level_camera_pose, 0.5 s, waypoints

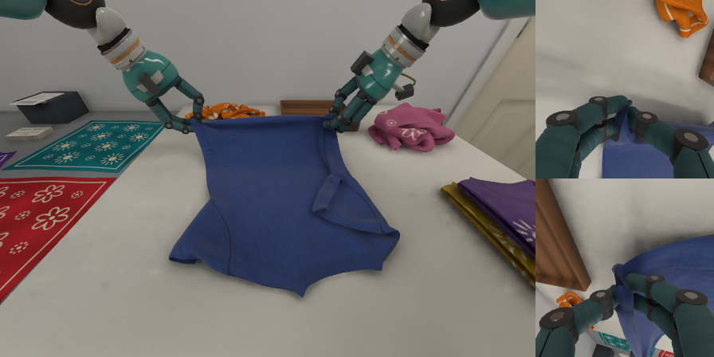R 141 175 406, -42 86 29, -5 30 -95, 0, tips 0 -8 143, 12 8 145, -12 10 146. L -162 180 408, 38 87 31, 85 -46 26, 0, tips 0 5 142, 12 -5 144, -12 -6 145. Base. Head 0 40. Camera 1053, 0 64 77, 100 0 0
R535544351458586529495530405000t500500500i500500500m500500500 L460545352538587531585454526000t500500500i500500500m500500500 B500500500 E500500

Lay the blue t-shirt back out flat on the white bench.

R535548354460587528495529404000t500522487i500483492m500482491 L460549355537588529585455527000t500481489i500516492m500517491
